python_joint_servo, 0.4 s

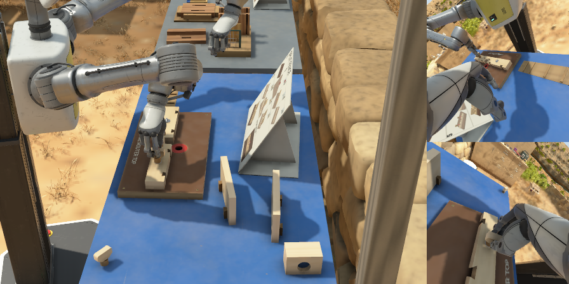R joints 103 54 -112 125 -72 89 23, 361 -226 876, 0 0 -100, -53 -85 0, 13, tips 16 33 134, 27 60 135, 8 64 135, -11 45 62. L joints 95 52 -86 66 142 -97 -101, 663 241 972, 0 0 -100, 70 71 0, 19, tips 16 -25 122, 17 -76 124, 7 -47 80, -11 -44 71. Torso joints 621. Camera 227 -1806 1923, 16 82 -54, 98 -20 -1
right.servo_j([1.798, 0.940, -1.953, 2.188, -1.259, 1.558, 0.400])
right.gripper.move(0.013)
right.move_thumb(0.016, 0.033, 0.134)
right.move_index(0.027, 0.060, 0.135)
right.move_middle(0.008, 0.064, 0.135)
right.move_ring(-0.011, 0.045, 0.062)
left.servo_j([1.653, 0.912, -1.498, 1.148, 2.472, -1.689, -1.767])
left.gripper.move(0.019)
left.move_thumb(0.016, -0.025, 0.122)
left.move_index(0.017, -0.076, 0.124)
left.move_middle(0.007, -0.047, 0.080)
left.move_ring(-0.011, -0.044, 0.071)
torso.move(0.621)

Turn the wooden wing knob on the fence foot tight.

right.servo_j([1.744, 1.042, -1.967, 2.101, -1.065, 1.469, 0.649])
right.gripper.move(0.000)
right.move_thumb(0.017, 0.054, 0.126)
right.move_index(0.024, 0.049, 0.131)
right.move_middle(0.007, 0.054, 0.130)
right.move_ring(-0.011, 0.046, 0.060)
left.servo_j([1.652, 0.913, -1.498, 1.151, 2.471, -1.687, -1.767])
left.move_thumb(0.016, -0.026, 0.122)
left.move_middle(0.007, -0.047, 0.079)
torso.move(0.622)
